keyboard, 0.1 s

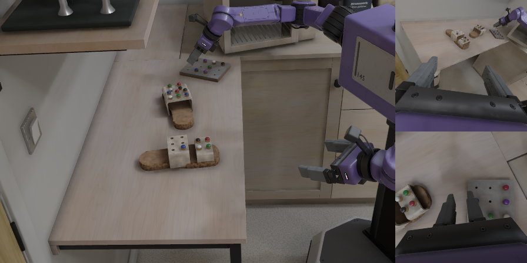R -85 931 1721, -57 81 15, 27 0 96, 26. L 221 769 908, -64 38 67, 69 -9 72, 94. Camera 1024, -4 59 80, 100 7 0

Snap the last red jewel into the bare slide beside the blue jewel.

R> d2 f5 w22 e1
